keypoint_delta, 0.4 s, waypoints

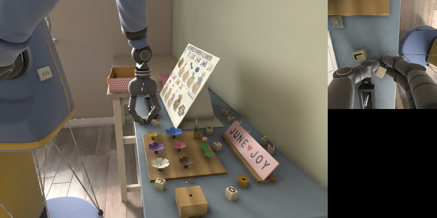R -82 411 901, 0 100 0, -100 0 -8, 10, tips 0 -19 176, 15 10 177, -15 17 178. Camera 1235, 0 38 93, 100 0 0

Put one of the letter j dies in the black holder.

R510498529481498455490494456t500502499i500501500m500498499
